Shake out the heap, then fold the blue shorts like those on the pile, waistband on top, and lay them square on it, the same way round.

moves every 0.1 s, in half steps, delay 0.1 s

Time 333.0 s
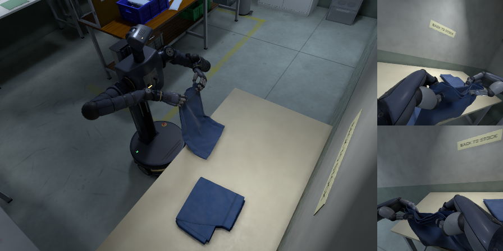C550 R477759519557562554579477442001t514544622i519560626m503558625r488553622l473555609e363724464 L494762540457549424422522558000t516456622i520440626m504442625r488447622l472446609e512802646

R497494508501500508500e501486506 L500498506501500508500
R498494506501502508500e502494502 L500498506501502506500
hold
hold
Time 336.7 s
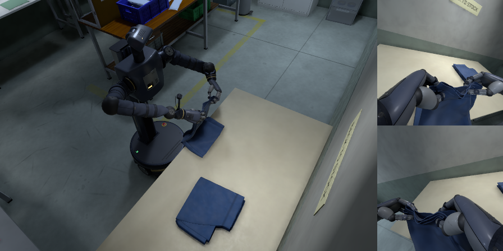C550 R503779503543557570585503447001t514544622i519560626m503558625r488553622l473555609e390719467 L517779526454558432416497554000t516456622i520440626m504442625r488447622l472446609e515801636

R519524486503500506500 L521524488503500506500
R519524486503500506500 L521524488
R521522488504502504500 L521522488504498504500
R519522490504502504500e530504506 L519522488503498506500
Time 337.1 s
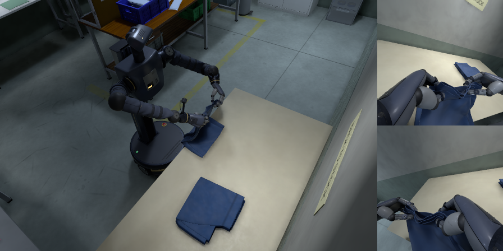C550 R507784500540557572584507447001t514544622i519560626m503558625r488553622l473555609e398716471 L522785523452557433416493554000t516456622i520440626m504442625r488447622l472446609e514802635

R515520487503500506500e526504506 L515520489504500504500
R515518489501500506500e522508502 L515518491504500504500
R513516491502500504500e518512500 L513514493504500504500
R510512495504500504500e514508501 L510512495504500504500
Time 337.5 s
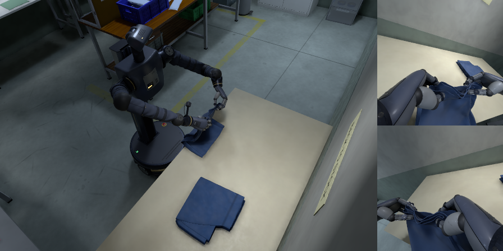C550 R511789498538557573584512447001t514544622i519560626m503558625r488553622l473555609e404718472 L526789521450557435416488553000t516456622i520440626m504442625r488447622l472446609e514803633

Re508504503 L506506497
hold
R498498500
hold
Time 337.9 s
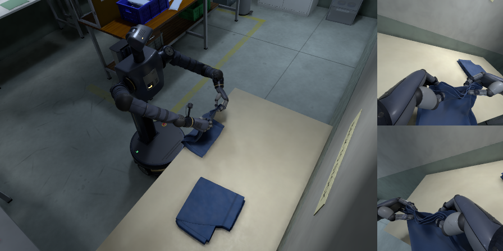C550 R512790498537556574584514447001t514544622i519560626m503558625r488553622l473555609e406719472 L527790520449557436416486553000t516456622i520440626m504442625r488447622l472446609e514803632

hold
L500500500
R500500500
hold
R502502498 L502502500500500502500
R506508497500500502500 L506508497
R508516495 L510516495502502502500
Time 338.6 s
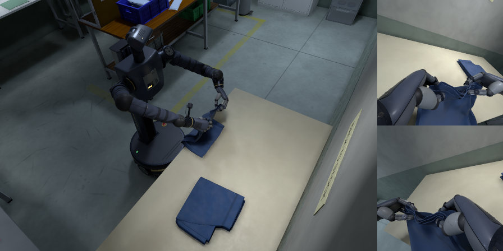C550 R512790497537556574584514447001t514544622i519560626m503558625r488553622l473555609e406719472 L527790520449557435416485553000t516456622i520440626m504442625r488447622l472446609e514803632

R513520493502502502500 L513520493
R515522493502502504500 L515522491502500502500
R515524491 L517524491502500502500
R515526491502502502500 L517526491
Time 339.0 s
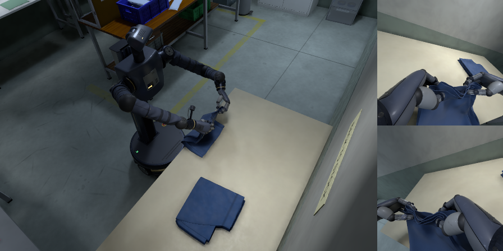C550 R515795496537556574583516446001t514544622i519560626m503558625r488553622l473555609e410721472 L530795519448557436417484553000t516456622i520440626m504442625r488447622l472446609e514803630

R517528489502502502500 L517528489500500502500
R517528489 L519528490502502504500
R517528489500502502500 L519528490
R517528491502502504500e520524500 L517526489502500502500
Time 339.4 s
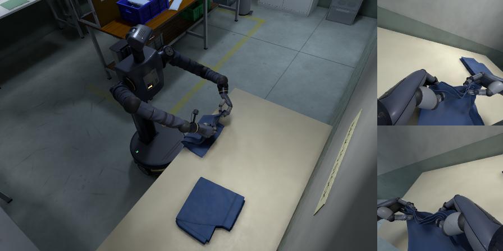C550 R519801494536556574582518446001t514544622i519560626m503558625r488553622l473555609e415726472 L533801516446556437418481554000t516456622i520440626m504442625r488447622l472446609e513805628

R515526491e518524500 L515526491502500502500
R513526491 L515526491
R511524493500502502500 L513526493502500502500
R510524495502502502500 L510524495
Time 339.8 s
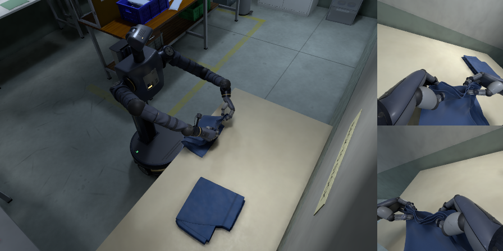C550 R522807492536556574581520446001t514544622i519560626m503558625r488553622l473555609e419731472 L537807514445556438419480555000t516456622i520440626m504442625r488447622l472446609e512806626

R511524493 L511524493500500502500
R509526493502500502500 L511526493502500502500
R509526493 L511526493
R511526493500502502500 L511526493502502502500
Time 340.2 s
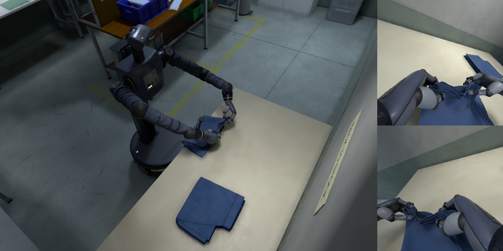C550 R524812490536556575581522445000t514544622i519560626m503558625r488553622l473555609e423735473 L539812513444556439419478555000t516456622i520440626m504442625r488447622l472446609e511807624

R508526495500502502500 L511526493
R508524495 L511522493
R509524493502500502500 L508522495502500502500
R508520495 L506522497
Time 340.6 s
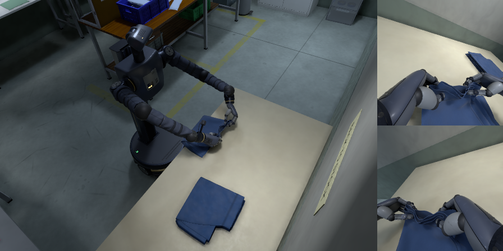C550 R527818489535556575580523445000t514544622i519560626m503558625r488553622l473555609e426740474 L542818511442555440420477555000t516456622i520440626m504442625r488447622l472446609e511807621

R506520497502502502500 L508520497
R504516494 L506518495502500502500
R504514496500500502500 L504514494
R504510496500500502500 L504508498
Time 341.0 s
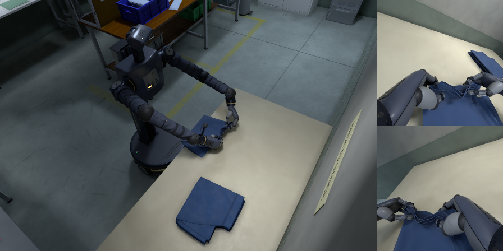C550 R528822488535556575580525445000t514544622i519560626m503558625r488553622l473555609e428744475 L543822510442555441420475555000t516456622i520440626m504442625r488447622l472446609e510808619

hold
hold
hold
hold
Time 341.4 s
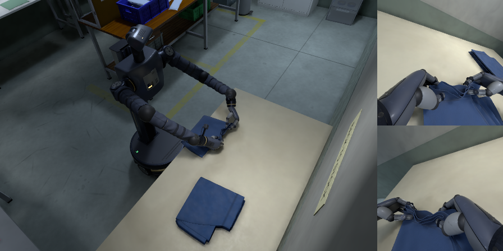C550 R529824487535556575579526445000t514544622i519560626m503558625r488553622l473555609e429745475 L544824510441555441421474555000t516456622i520440626m504442625r488447622l472446609e510808618

Rt504518492i501484494m501494497 L500500500t503478489i500519493m501508497
Rt503512495i501487496m501495498 Lt501489496i500513496m501505498r500499499l500498500
Rt503511496i500488496m501496498r500501500l500501500 Lt500504501i500504499m500500499r500494499l500494500
Rt501503499i500493498m501498499r500503500l500503500 Lt499509502i499501499m500499500r500493500
Rt501495501i500498499m501500500r500506500l500506500 Lt499510502r500495500l500495500
Rt500492502i500500499m500501500r500506500l500506500 Lt499508501i500500499m500499500
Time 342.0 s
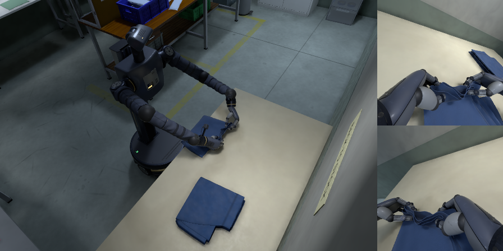C550 R529824487535556575579526445002t515542623i521559626m504559625r488554622l473556609e429745475 L544824510441555441421474555005t516461624i521441626m504441625r488442621l472441609e510808618

Rt500489502i500504500m499504500r500507500l500506500 Lt500507500i500497500m500497500r500497500l500496500
R502500500t500491501l500505500 L502500498t500503500
R502498498t500493500i500506500m500505500r500506500l500506500 L502500496t500503500i500495500m500495500r500495500l500495500
R502500496t500497500i500503500 L504498496
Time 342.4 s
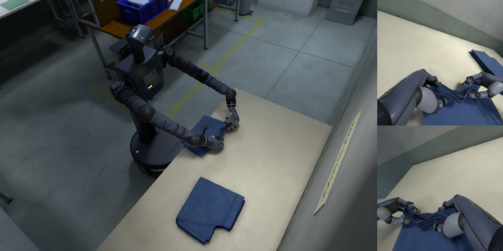C550 R529824487535556575579526445016t515531625i521562625m504562625r488562622l473563609e429745475 L544824510441555441421474555016t515470624i521439625m504438625r488438622l472436609e510808618

R504500496t500496500i500504500m500505500r500505500l500505500 L504498496t500504500i500494500m500495500r500495500l500494500
R504500496i500503500m500503500 L504498496i500496500r500496500
R504498494t500495500i500505500m500505500r500505500l500505500 L506498497t500505500i500495500m500495500r500495500l500494500
R506498495 L506498497t500504500r500496500
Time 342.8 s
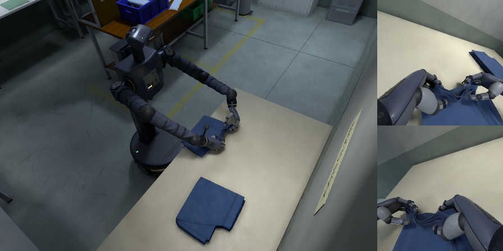C550 R530824486534556575579526445026t515526625i521567625m504567625r488568622l473570609e430746475 L545824509441555441421474555025t515473625i521433625m504433625r488433621l472430609e510807617

R506498497t500495500i500505500m500505500r500505500l500505500 L506500497t500506500i500495500m500495500r500495500l500495500
R506498497 L506500497m500496500
R506498495t500494500i500505500m500505500r500505500l500505500 L506498497t500506500i500494500m500495500r500495500l500495500
R506498495 L506498497m500496500
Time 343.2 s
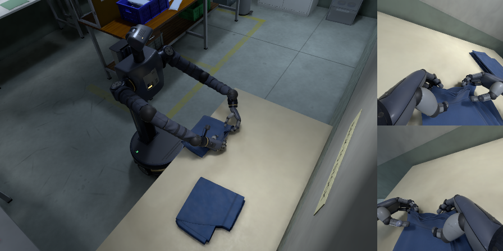C550 R531824485535556575579526445036t515521625i521572625m504573625r488573622l473575610e431747476 L547824508441555441421474555036t515479624i521428625m504427625r488427622l472425609e511806615

R507498493t501496500i500504500m500504500r500504500l500504500 L508498495t500504500i500496500m500496500r500496500l500496500
R505498490m500502500 L510496497m500498500
R505498488t500498500i500503500m500502500r500503500l499503500 L512496497t500502500i500498500m500498500r500497500l500498500
R505496486500500498500 L514496497
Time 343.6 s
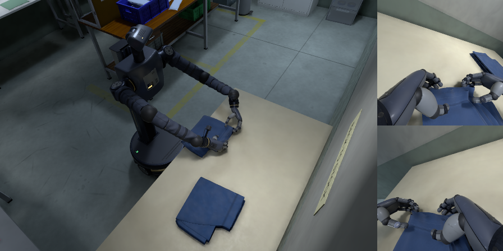C550 R533823484535556575579526445046t515517625i521577625m504577625r488578622l473580610e432748477 L549823507441555441421474555046t514484624i521423625m504423626r488422622l472420610e511805614

R505496486t500497500i500502500m500502500r500502500l500502500 L516496499t501502500i500498500m500498500r500498500l500498500
R505494484t500498500 L516496499
R505494484498500498500t500497500i500502500m500502500r500502500l500502500 L516496501t500503500i500498500m500498500r500498500l500498500
R503494482m500502500 L518494501t500502500i500498500
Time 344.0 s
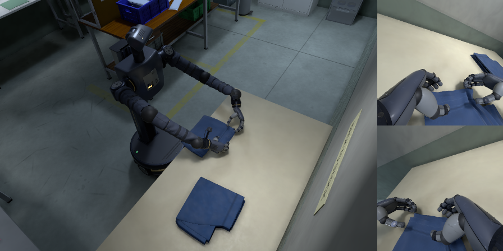C550 R534822481535555576580525445050t515514625i521579625m504579625r487580622l473582610e432749477 L552822506441555441421474555050t515485624i521421625m504421626r488420622l472418610e512803611

R501494484t500498500i500502500m500503500r500502500l500502500 L516492501t500503500i500497500m500497500r500498500l501498500
R499496486i500502500m500502500 L514494503m500498500r500498500
R493492485496502498500t500497500i500503500m500503500r500503500l500502500 L511492509500500498500t500503500i500497500m500497500r500497500l500497500
R483484487493502493500m500502500 L507484517499502492500
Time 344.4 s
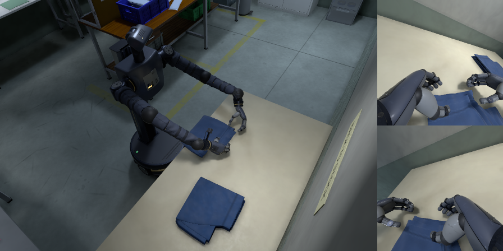C550 R534821477535556575580524445055t515512625i521582625m504582625r487582622l473585610e432751477 L556821507441555441421474555055t515488625i521418625m504418626r488418622l473416610e513801610

R475476486489500493500t500497500i500503500m500503500r500503500l500503500 L502478524497502486500t500503500i500497500m500497500r500497500l500497500
R467472483489500493500 L500474528497502486500
R463472483489500493500t500497500i500503500m500503500r500503500l500502500 L499472530497502488500t500503500i500498500m500497500r500497500l500498500e507500541
R461470483489500493500 L499470532497500488500
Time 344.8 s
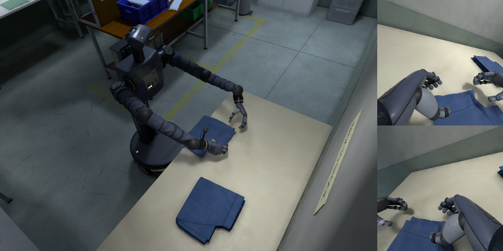C550 R530818474538559571580517443060t515509625i521585625m504585625r487585622l472588610e425746472 L557818511445559441420481556061t515491625i521415625m504415626r488415622l472412609e514801615

R459468483488500495500t500497500i500503500m500503500r500503500l500502499 L499468534497502486500t500503500i500497500m500497500r500497500l500498499
R457466482488500495500 L497466536497502486500
R457466482489500493500t500497500i500503500m500503500r500503500l500503499 L497466536497502488500t500503500i500497500m500497500r500497500l500496499
R457466482491500493500 L499468536497502488500
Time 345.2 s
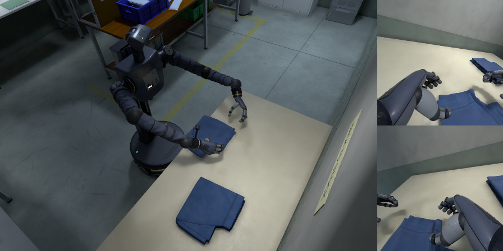C550 R521810469542564565580507441067t515506625i521588625m504588625r487588622l473588610e413739466 L557810519451563440418492557067t515494625i521412625m504412626r487411622l473412610e515801625

R457468482490500495500t500497500i500503500m500503500r500503500l499505498 L497470534497502486500t500503500i500497500m500497500r500497500l499495498
R459468485488500495500 L497470534497502486500
R461470487489500493500t500497500i500502500m500502500r500503499l500503499 L497470532497502488500t500503500i500497500m500497500r500497500l500496499
R465474487489500493500 L498472528497502488500
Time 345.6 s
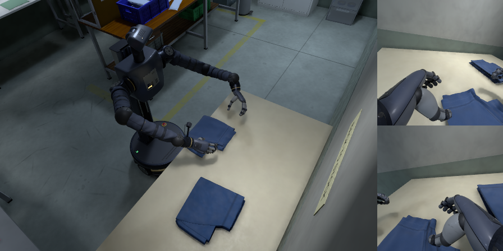C550 R511803465546567559580498440073t515503625i521591626m504591625r487591622l473590609e401734463 L557803527458567439419502558073t515497625i521409625m504409626r487408622l473410609e515801633

R471478488488500495500t500497500i500503500m500503500r500503500l499505498 L498478522497502486500t500503500i500497500m500497500r500498500l499495498
R477482490488500495500 L499482518497502486500i500498500
R484488495492500495500l500502499 L499488514497502490500r500499500
L500494506
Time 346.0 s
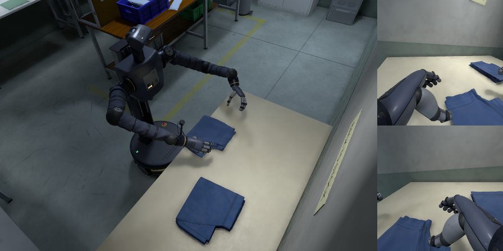C550 R505798462549570552580489441079t515500625i521594626m504594625r487595622l473594608e391733461 L557798532464570438420511559079t515500625i521406625m503406626r487406622l472405607e515800639

R498498500
L500500500
R500500500
hold
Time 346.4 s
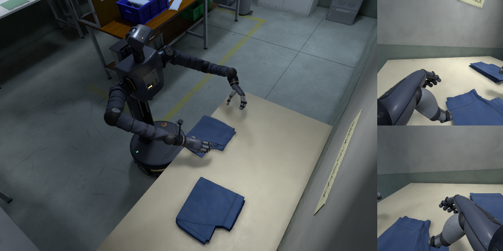C550 R504797462550570552580487441080t515500625i521594626m503594625r487595622l473593608e389733460 L557798533465570438421513559080t515501625i521406625m503405626r487405622l472404607e515800640

R500500502498500500500t500499500l499503499 Lt500501500r500499500l500499500
R493502507494500496500 L492500501499498494500
R487502513491502491500i500501500m501501500r500501500l499503499 L484500505495498488500i500499500m501499500r500499500
R483502517489502489500 L475500508493498485500r500499500
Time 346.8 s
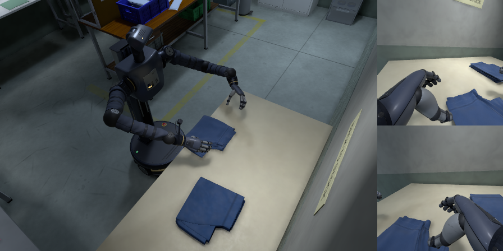C550 R503798463551570549579483441081t515499625i521594626m504595625r487595622l472596607e388735460 L555798533468570437421516559081t515502625i521406625m504405626r487405622l472404607e514800641

R480500520487502489500t500499500i499501500m500501500r500501500l500501499 L469500509493498485500t500501500i500498500m500499500r500499500l500499499
R478500522487502489500m500501500 L467500509493498485500i500499500
R476500524489502491500t500499500i500501500m500501500r500501500 L465500511493498485500i500499500m500499500r500499500l500498499
R474500526489502491500m500501500 L463502511493498485500
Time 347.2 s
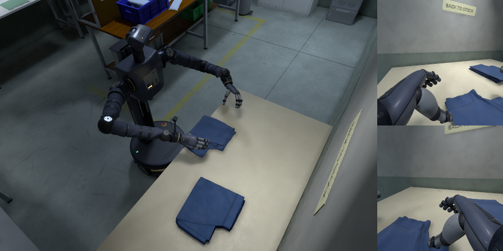C550 R499798467558570541576471442083t514498625i521596626m504596625r487596622l473594607e379744457 L549798535477570433422529556083t515503624i521404625m504404626r487404622l473406607e511804647

R472500528489500489500t501499500i500501500m500502500r500502500l499504498 L461502511493498485500t500501500i500499500m500498500r500498500l500496498
R469502530487500489500i500501500m500501500 L459502513495498486500
R469502530487502489500t500499500i500501500m500501500l499505498 L457502512495500486500t500501500i500499500l499496498
R471502532489502489500t500499500i500501500e466532501 L455500512493500485500
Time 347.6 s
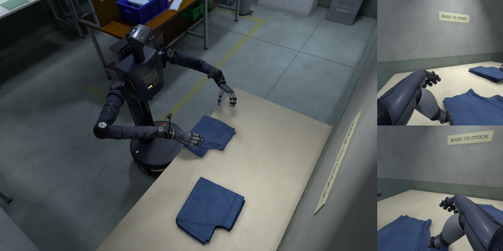C550 R493798473564569534573460445086t515497624i521597625m504597625r487598622l473594607e369754456 L541798538486569429425540553086t515504624i521403625m504403626r487402622l473405607e506807654

R469502534489500489500t500499500i500501500m500501500r500501500e472522504 L455502514493498485500t500501500i500499500m500499500r500499500
R469502534489500489500t500499500 L455502514493498485500
R469504532489502491500t500499500i500501500m500502500r500501500l500501499 L453502512493498487500t501501500i500499500m500499500r500499500l499496498
R469502532489502491500 L453502512495498488500m500499500
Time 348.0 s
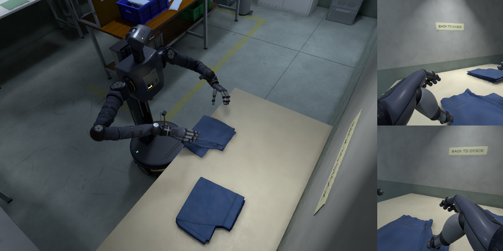C550 R486798480570567527569449448088t515495624i521598625m504598625r487599622l472599605e362760457 L531798541495566425430551550088t514505624i521402625m504402626r487401622l473405607e499813659

R469502534489500489500t500499500i500501500r500501500 L455504512495500486500t500501500i500499500m500499500r500499500l499496498
R469502532487500489500 L457502512493500485500t500501500m500499500
R471502532487502491500t500499500i500501500m500501500r500502500l499504498 L457502512493498485500t500502500i500499500m500498500r500498500l500496498
R473502530489502491500 L459502511493498485500t500501500
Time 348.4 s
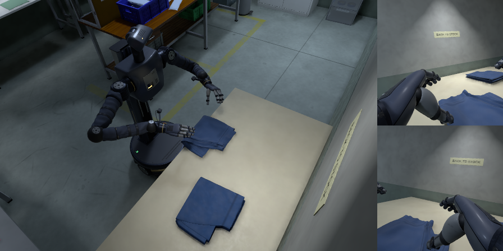C550 R479798487575563519564439453091t515494624i521600625m504599625r487600622l473596606e357764458 L521798543503563422435561547090t515506624i521400625m504401626r487400622l473404606e491818663

R474506528489502489500t500499500m500501500 L461504511493498485500
R474510528489502489500 L461510509493498485500
R476514526489502487500m500501500 L463514509493498485500i500499500l499497499
R476520526487502487500 L463518511491496485500t500501500
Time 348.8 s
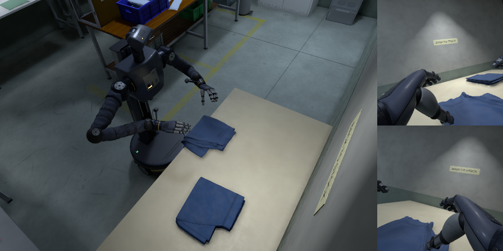C550 R474799492579559513558431457092t515493624i521600625m504600625r487601622l473598606e354768459 L514799545511559420441569542092t515507624i521400625m504399626r487399622l473402606e479825665

R476524528487502487500i500501500l500503498 L461522511491496483500
R473526530489504487500 L461526511491498483500
R473528530489504487500t500499500r500501500e512524501 L461528511491498485500m500499500r500499500l500499500
R476530528487502487500l499504498 L461530511491496485500
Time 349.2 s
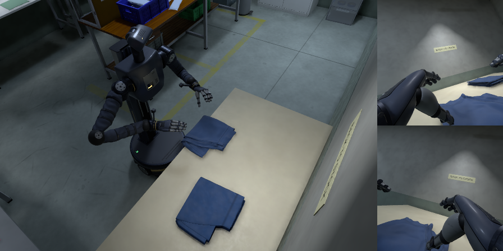C550 R468805498586551505549421463093t515493624i521601625m504601625r487601622l473597606e354773460 L505804548520550416451579535094t515508624i521399625m504399626r487399622l472399604e463830667

R476530526487502487500m500501500 L463532509491496485500
R478532526487502487500 L465534507491498485500
R480532524487504487500i500501500 L465532507491498483500t500501500i500499500l500498499
R482532523489504487500 L469532507491498483500
